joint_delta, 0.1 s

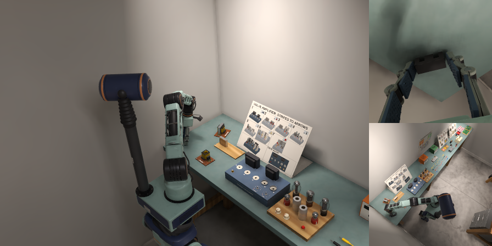R joints -49 56 -12 71 23 59 63, 451 441 35, -14 10 -98, -57 -82 0, 62. Torso joints 384. Base. Camera -714 -1066 1420, 51 66 -55, 74 -66 -10

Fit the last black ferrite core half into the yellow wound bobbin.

R500500500500500500500486 B500500500
